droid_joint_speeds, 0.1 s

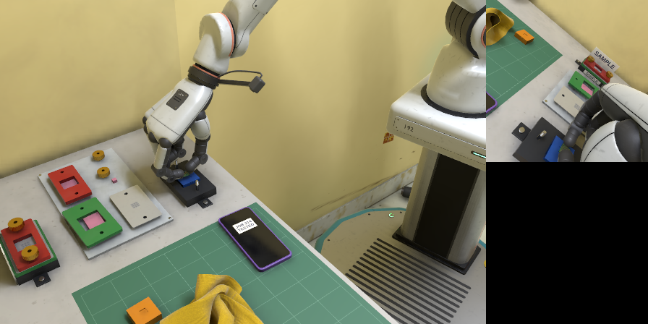R joints 42 32 106 58 26 -98, 585 -348 828, 0 0 -100, 99 -14 0, 0, tips 25 52 154, 26 80 156, 9 63 91, -14 60 81, -31 58 74. Torso joints 503. Camera 1086 258 1449, -60 -53 -60, -66 75 0

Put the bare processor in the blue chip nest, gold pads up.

[0.00, 0.04, -0.04, -0.18, 0.00, 0.07, 1.00, 0.000, 0.000, 0.000, 0.000, 0.000, 0.000, 0.000, 0.000, 0.000, 0.000, 0.000, 0.000, 0.000, 0.000, 0.000, 0.000]
